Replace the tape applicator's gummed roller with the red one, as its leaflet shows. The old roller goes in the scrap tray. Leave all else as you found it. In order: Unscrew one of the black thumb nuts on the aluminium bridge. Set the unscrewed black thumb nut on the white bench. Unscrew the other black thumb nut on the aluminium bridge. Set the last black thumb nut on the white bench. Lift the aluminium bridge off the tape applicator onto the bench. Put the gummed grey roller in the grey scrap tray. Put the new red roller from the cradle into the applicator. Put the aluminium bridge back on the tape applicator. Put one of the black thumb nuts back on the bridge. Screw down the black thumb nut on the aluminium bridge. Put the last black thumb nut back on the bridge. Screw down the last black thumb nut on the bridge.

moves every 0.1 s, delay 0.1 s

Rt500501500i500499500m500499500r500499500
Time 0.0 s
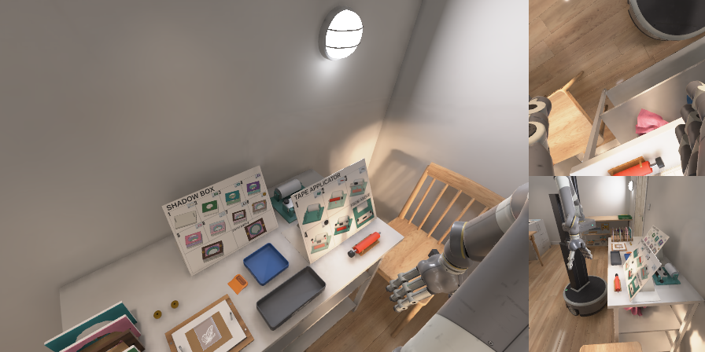C539 R622695341500600500400500500152t500408676i530590678m500590678r470590678e587546295

R498494500500505500500t500509500i500491500m500491500r500491500
R495484501500514500500t500512500i500488500m500488500r500488500
R491470502500525500500t500511499i500489499m500489499r500489499
R487457503500535500500t500508499i500490499m500490499r500490499
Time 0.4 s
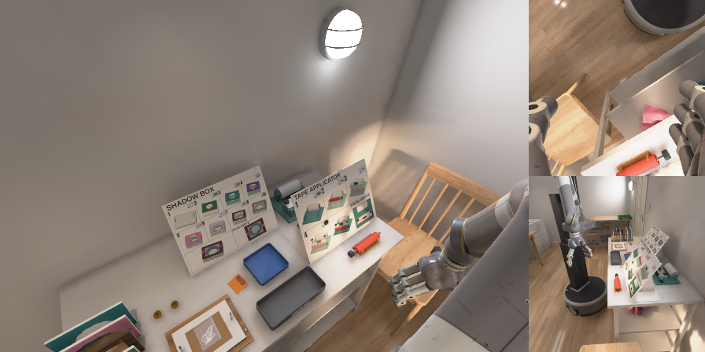C539 R620690341500600500401500515139t500417677i530580679m500580679r470580679e584544294

R485449504500542500500t500507500i500489500m500489500r500489500
R484447504499544500500t500507500i500488500m500488500r500488500
R483448504499546501500t500507500i500488500m500488500r500488500
R480450505500548501500t500507500i500488500m500488500r500488500
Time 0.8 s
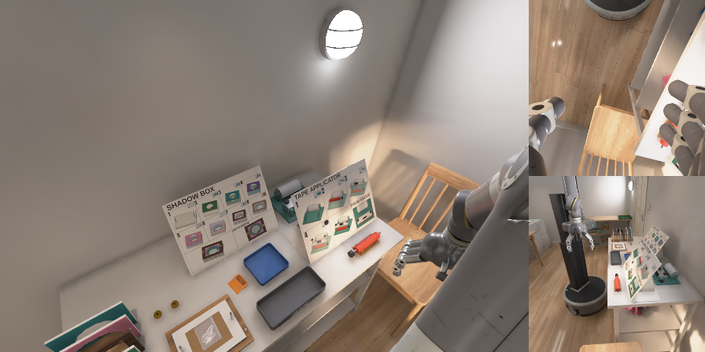C539 R614668343501600500430500572118t500425676i530567678m500567678r470567678e567534288

R477457506500547501500t500508499i500488500m500488500r500488500
R474467507499544501500t500508499i500488500m500488500r500488500
R472475508499542501500t500509499i500488500m500488500r500488500
R471481508499541501500t500510500i500488500m500488500r500488500
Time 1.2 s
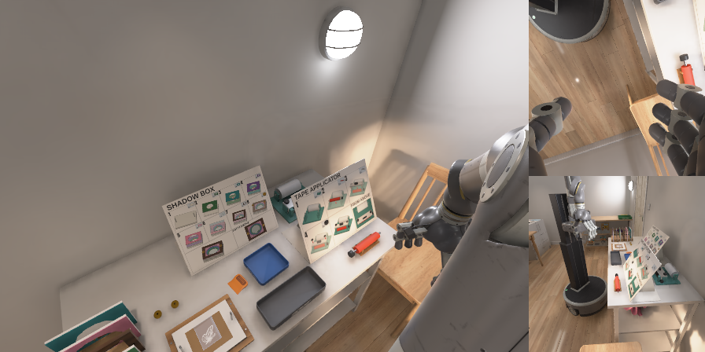C540 R602649347501600501502499600092t500435676i530551678m500551678r470551678e552528278

R468486507499540501500t500511500i500488500m500488500r500488500
R467491508500539500500t500512500i500488500m500488500r500488500
R467495509500538500500t500511500i500488500m500488500r500488500
R466498509500537501500t500512500i500488500m500488500r500488500
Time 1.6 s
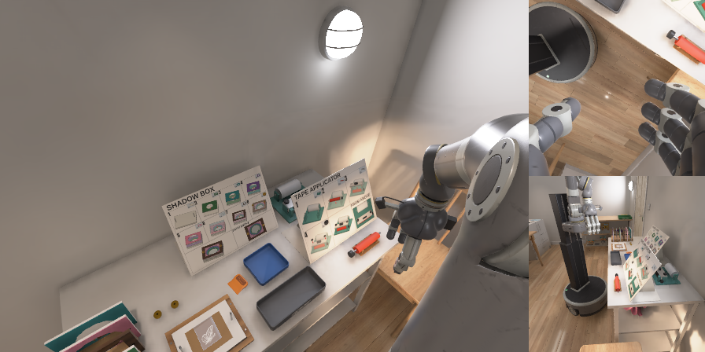C539 R589645350501600500553500585070t500446676i530539678m500539678r470539678e547526275

R465499509500537501500t500512500i500495500m500495500r500495500
R465499509500537500500t500512500i500495500m500495500r500495500
R465500509500537500500t500512500
R464500509500537501500t500512500
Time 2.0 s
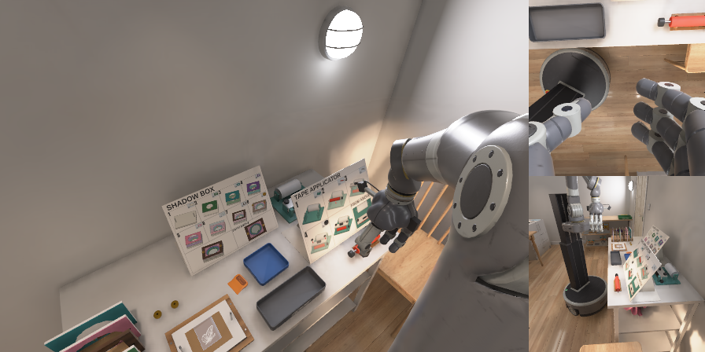C539 R572644354501600500593500536046t500460676i530530678m500530678r470530678e543526274

R464500509500537501500t500503499i500497499m500497499r500497499
R465500509500537500500t500501500i500499500m500499500r500499500
R465500509500537500500t500504500i500498500m500498500r500498500
R464500509501537500500t500516496i500493498m500493498r500493498
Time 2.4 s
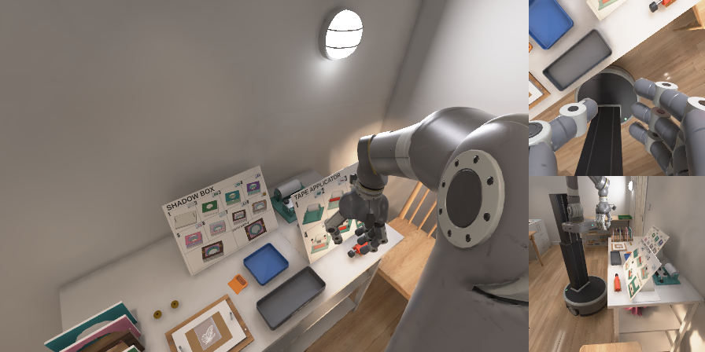C539 R558644358500600499599500487040t500465676i530528678m500528678r470528678e541526274

R464500509501537500500t500502500i500501500m500501500r500501500
R465500508500537501500t500501501
R466500509500536501500t500496502
R472500507500529500500
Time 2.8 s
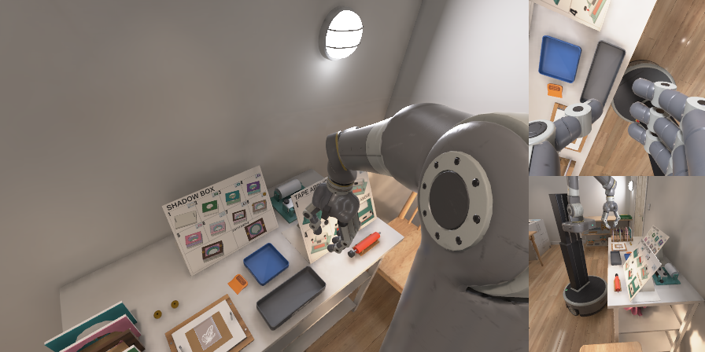C539 R542644362500600500576500435034t500470675i530527678m500527678r470527678e539526276

R480500504500520500500
R490500502501511500500
hold
hold
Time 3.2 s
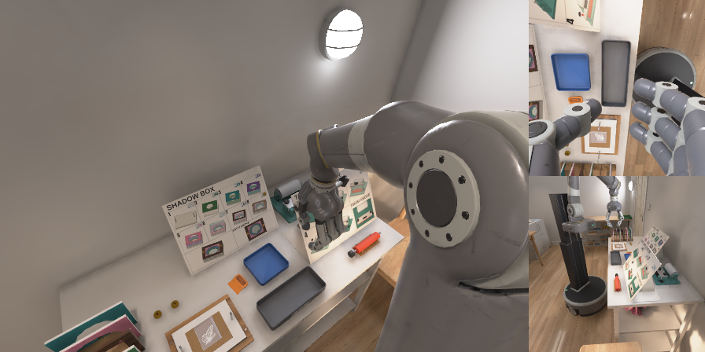C539 R535644364501600500556500417036t500469676i530528678m500528678r470528678e538526278

R501499500500500501500
hold
R500500500 B500500499
B500500493
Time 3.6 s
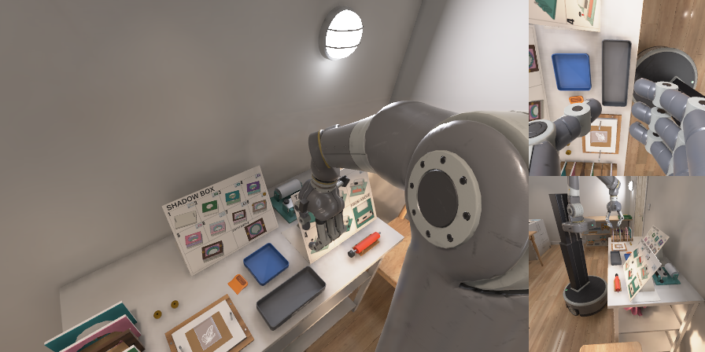C539 R535644364500600500556500417036t500469676i530528678m500528678r470528678e538526278

B500500484
B500500474
R501500500 B500500465
B500500457
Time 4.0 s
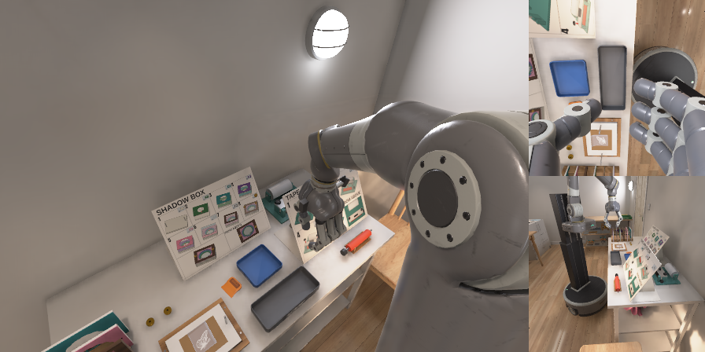C539 R535644364500600500556500417036t500469676i530528678m500528678r470528678e538526278

R501500500 B500500449
B500500442
B500500436
R501500500 B500500431
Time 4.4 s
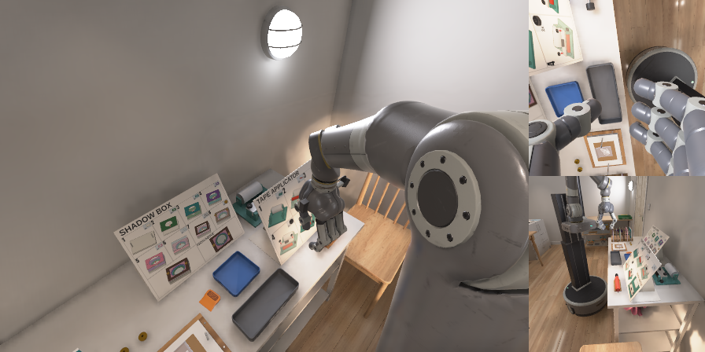C539 R535644364500600500556500417036t500469676i530528678m500528678r470528678e537526278

B500500426
B500500423
B500500421
B500500421
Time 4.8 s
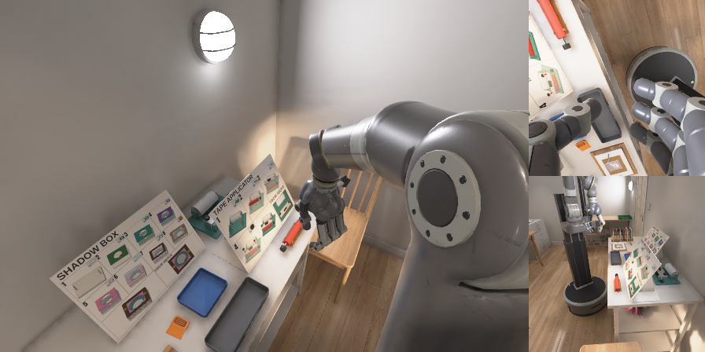C539 R535644364500600500556500417036t500469676i530528678m500528678r470528678e537526278

B500500421
B500500422
B500500424
B500500428
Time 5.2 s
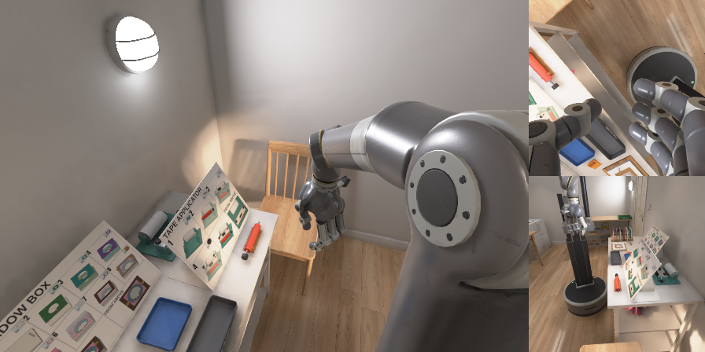C539 R535644364500600500556500417036t500469676i530528678m500528678r470528678e538526278

B500500433
B500500439
B500500445
B500500452
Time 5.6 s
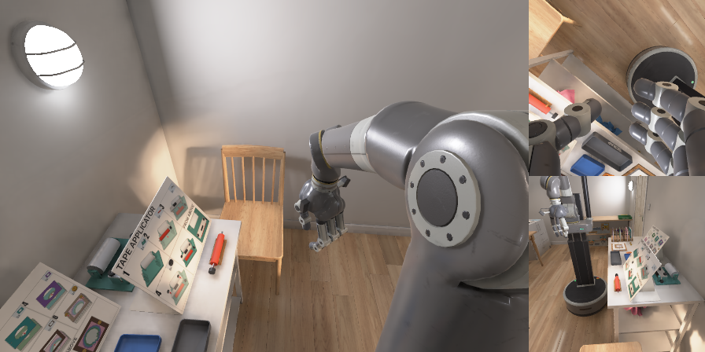C539 R535644364499600500556500417036t500469676i530528678m500528678r470528678e538526278

B500500461
R499499500 B500500470
B500500479
R499500500 B500500488
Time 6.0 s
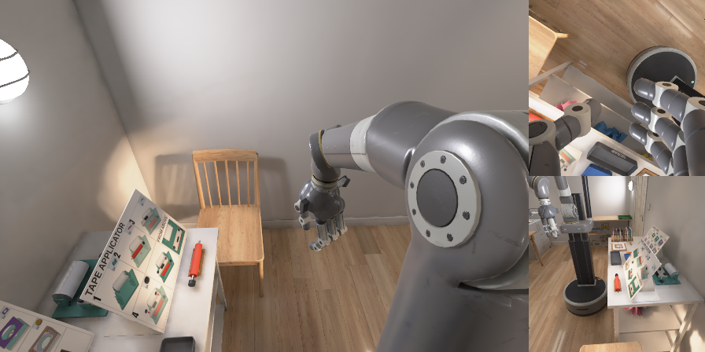C539 R535644364499600500556500417036t500469676i530528678m500528678r470528678e538526278

B501500496
B507500500
B517500501
B527500501
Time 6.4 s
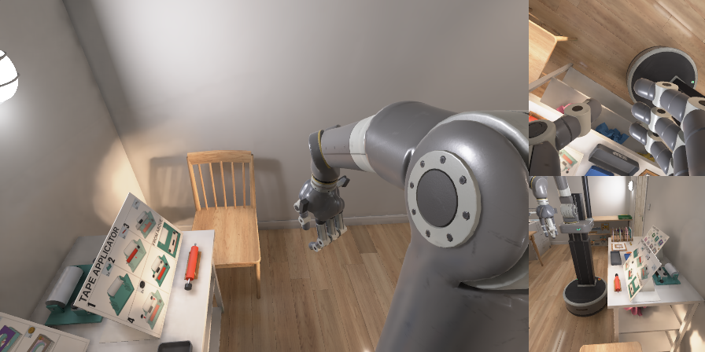C539 R535644364500600500556501417036t500469676i530528678m500528678r470528678e538526278

B536500501
B544500501
B551500501
B557500502
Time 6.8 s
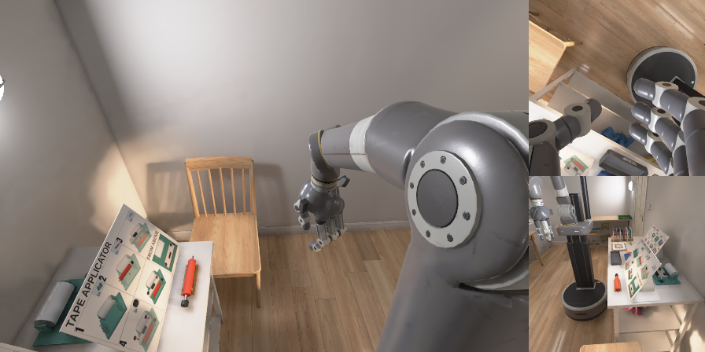C539 R535644364500600500556501417036t500469676i530528678m500528678r470528678e538526278

B562500502
B565500501
B567500501
B567500502
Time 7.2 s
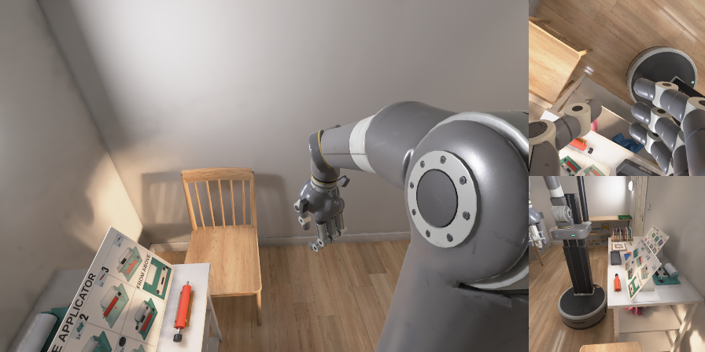C539 R535644364500600500556500417036t500469676i530528678m500528678r470528678e538526274

B566500502
B563500501
B558500501
B552500501
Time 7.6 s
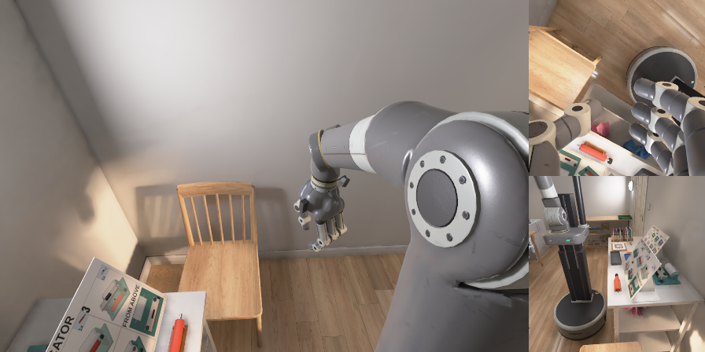C540 R535644364500600500556500417036t500469676i530528678m500528678r470528678e538526274

B545500501
B537500501
B528500501
B519500500
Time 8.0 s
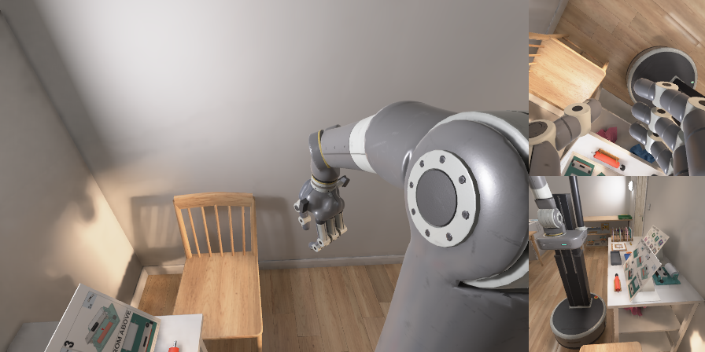C540 R535644364500600500556500417036t500469676i530528678m500528678r470528678e538526276

B509500500
B503500503
B502500509
B504500518
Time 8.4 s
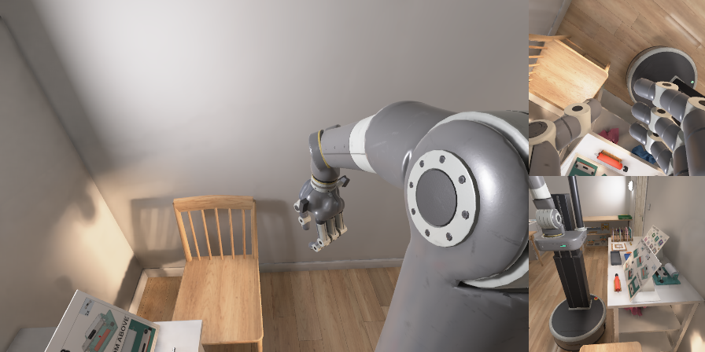C539 R535644364500600500556500417036t500469676i530528678m500528678r470528678e538526278

B506500528
R498500500 B507500537
B509501544
B511501551
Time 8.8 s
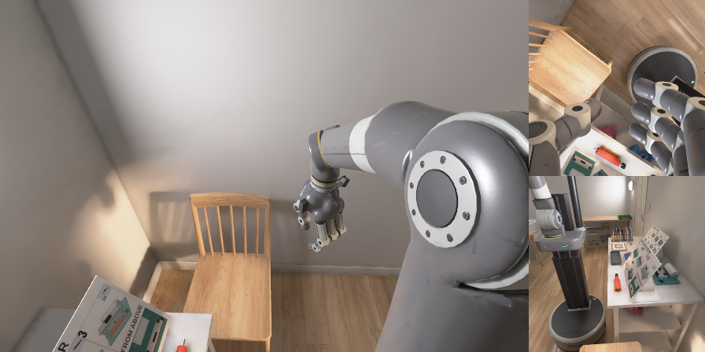C539 R534644364500600500556500417036t500469676i530528678m500528678r470528678e538526278

B512501557
B514501563
B515501568
R499500501 B516501573
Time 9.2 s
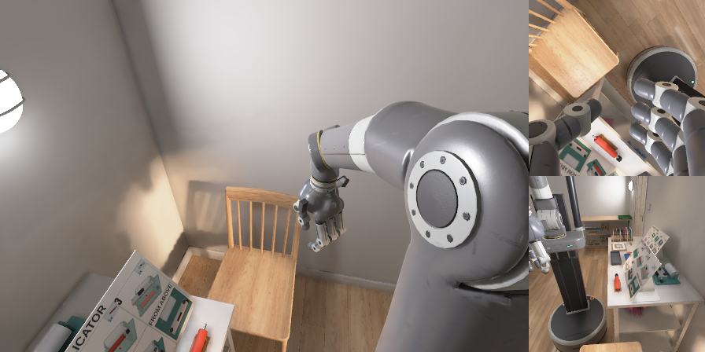C539 R534644364500600500557500417036t500469676i530528678m500528678r470528678e539526277

B516501576
B517501579
B517502580
B518502580
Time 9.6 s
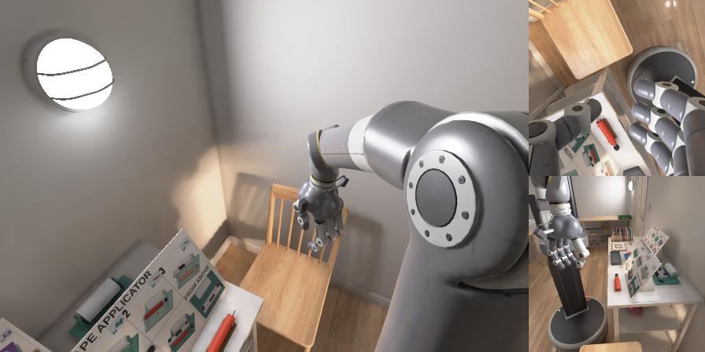C539 R534644364500600500557500417036t500469676i530528678m500528678r470528678e539526277

B517502578
B517502577
B516501575
B516501571
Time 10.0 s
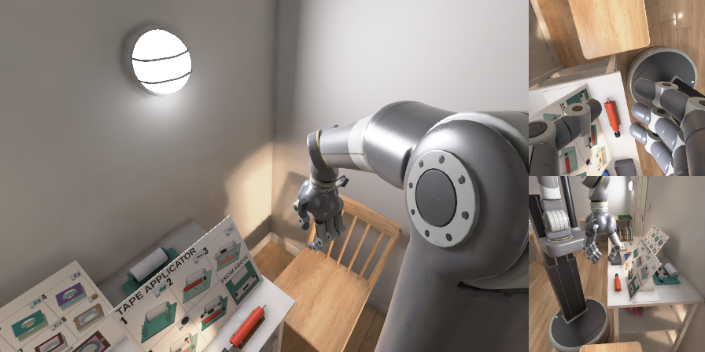C539 R534644364500600500556500417036t500469676i530528678m500528678r470528678e538526278

B515501567
B513501562
B512501556
B511501549
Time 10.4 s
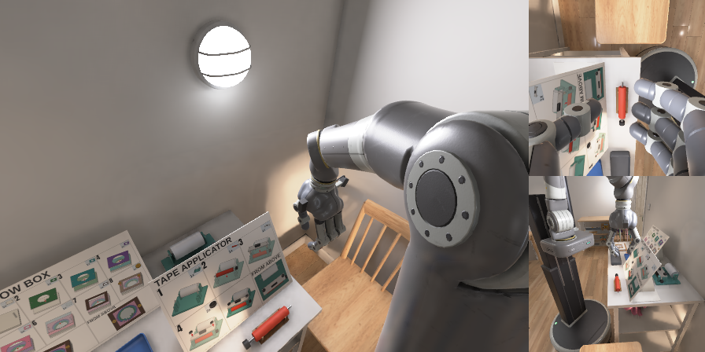C540 R534644364500600500556500417036t500469676i530528678m500528678r470528678e539526277

R501500500 B509501542
B507501534
B505501525
B503501517
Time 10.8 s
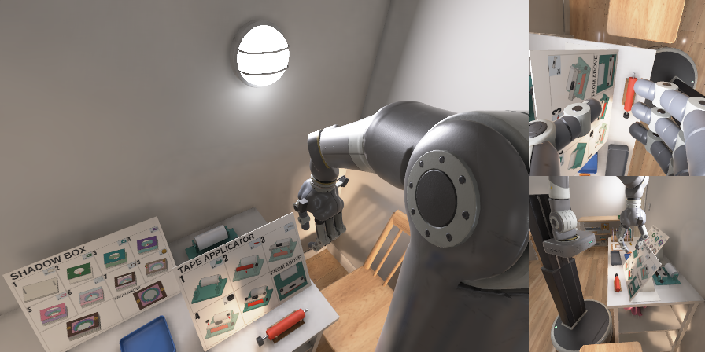C539 R534644364500600500556500417036t500469676i530528678m500528678r470528678e538526278

R502500500 B502501509
hold
hold
hold
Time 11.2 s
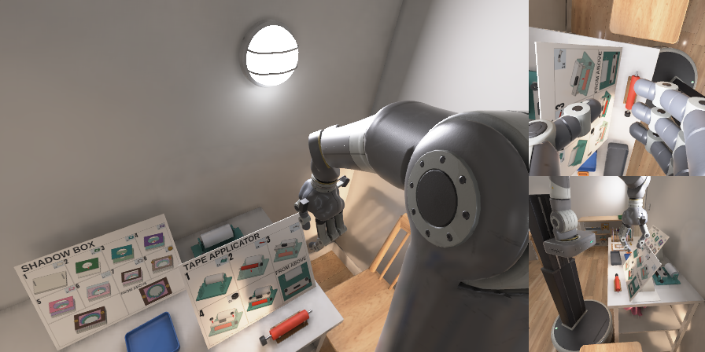C539 R535644364500600500556500417036t500469676i530528678m500528678r470528678e538526278

R497488502 B500500500
R494475505
R490461508
R485452512
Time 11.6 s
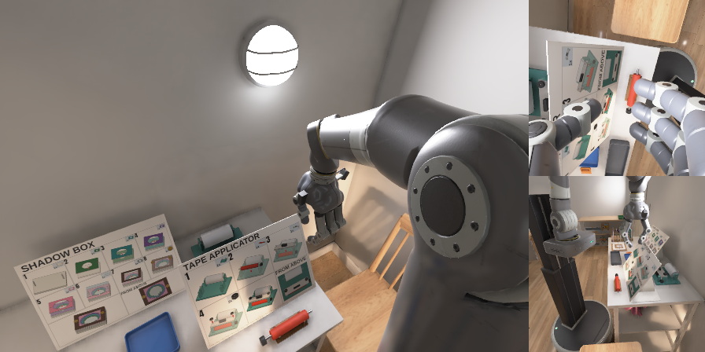C539 R532634366500600500556501417036t500469676i530528678m500528678r470528678e537526275

R474454520
R465465527
R457481533
R453494537
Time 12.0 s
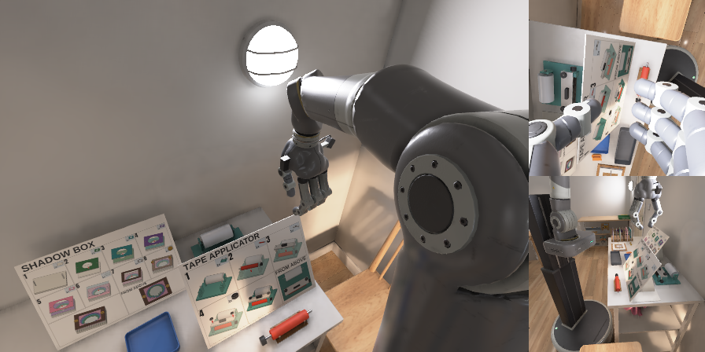C539 R521619375500600500556500417036t500469676i530528678m500528678r470528678e536526278

R451501538
R451504537
R453512536501499500500
R456521534
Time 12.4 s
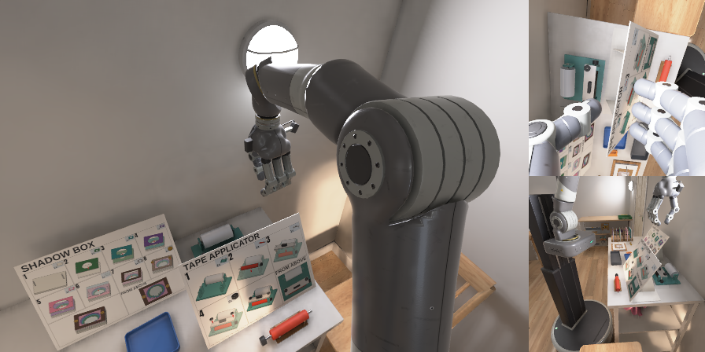C539 R500619392500600500557499418036t500469676i530528678m500528678r470528678e531533297

R461534529
R469545524
R479553516
R487558510e494518522
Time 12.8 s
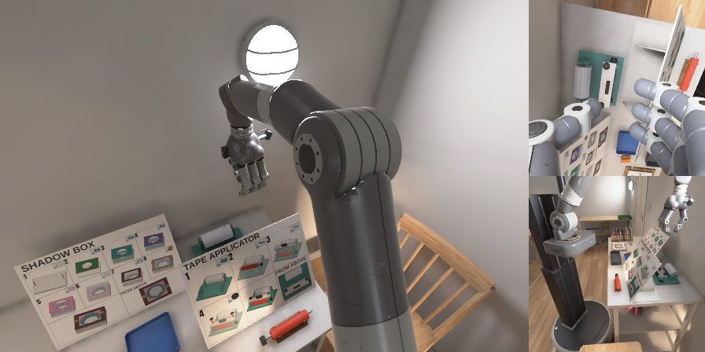C540 R485635404501600499557499418036t500469676i530528678m500528678r470528678e524543314

R492560506e497518521
R495561504
R496561503
R496560502
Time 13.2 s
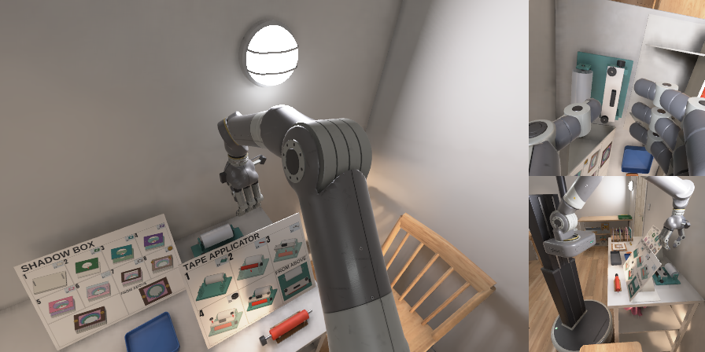C539 R481661407500600500557499418036t500469676i530528678m500528678r470528678e521552324

R496554502
R497548502
R498540502e498518515
R498533501
